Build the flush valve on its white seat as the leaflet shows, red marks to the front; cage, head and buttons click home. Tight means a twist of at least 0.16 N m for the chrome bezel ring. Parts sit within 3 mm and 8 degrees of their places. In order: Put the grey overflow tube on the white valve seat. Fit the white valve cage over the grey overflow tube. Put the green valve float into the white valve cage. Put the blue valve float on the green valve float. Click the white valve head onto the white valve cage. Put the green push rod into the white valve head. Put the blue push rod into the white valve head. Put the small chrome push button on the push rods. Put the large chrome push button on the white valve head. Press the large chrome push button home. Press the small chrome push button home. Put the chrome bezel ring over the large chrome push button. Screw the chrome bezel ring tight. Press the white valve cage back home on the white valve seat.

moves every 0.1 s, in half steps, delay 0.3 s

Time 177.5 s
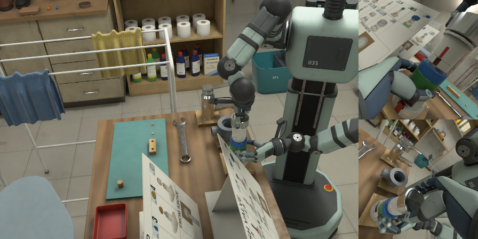C539 R540683476500600500529500596062t512502605i520576606m505577605r492534555e564600496 L541716475409508541541501591051t515492605i520428607m507429605r491463547e647679462

Rt500503500i500497500m500495500
Rt501500500m499500500
Rt500498500i500497500m500501500
Ri500497500
Ri500501500
Rt500505500i499499500m500497500
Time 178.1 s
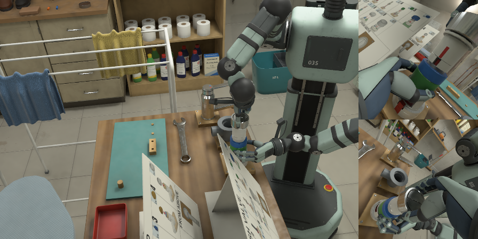C539 R540683476500600500529500596056t513504605i520572606m505572605r492534555e564600496 L541716475409508541541501591051t515492605i520428607m507429605r491463547e648679462

Rt500509500i499497500m500495500r500500498
Rt501512500i499495500m500494499
Rr500500497
Rt500511500i500494500m500493499
Ri500494499r500500498
Rr500500498
Rm500494499r500500498
R498500501500508500500
R498500501500542500500r500500498
R497502502500580500500
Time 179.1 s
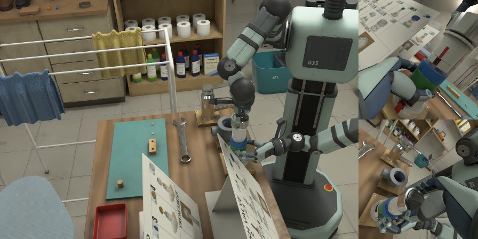C539 R540683476500600500529500596053t513506605i520571605m505571605r492534551e564600496 L541716475409508541541501591051t515492605i520428607m507429605r491463547e648679462

R496502501499600498500
R497502499499604498500i499495500r500501499
R499502498500604500500
R499502498502604499500
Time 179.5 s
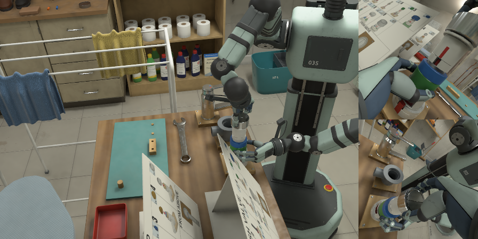C539 R540683476499600500555501583053t512506605i520570605m506571605r492534549e553598501 L541716475409508541541501591051t515492605i520428607m507429605r491463547e647679462

R497502499500604500500
R498500501500604500500t502511499r500501499
R498500501500604500500
R497502499500604500500
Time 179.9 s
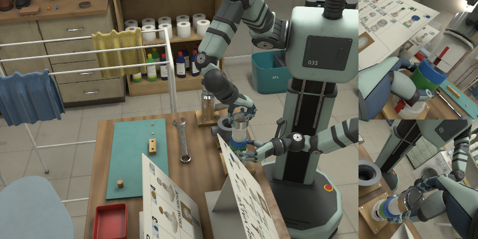C539 R540683476500600500597500523053t512506605i520571605m506571605r492535548e540594513 L541716475409508541541501591051t515492605i520428607m507429605r491463547e648679462

R497500499500604500500
R498500501498604501500
R498500501498604501500
R498500501500604500500
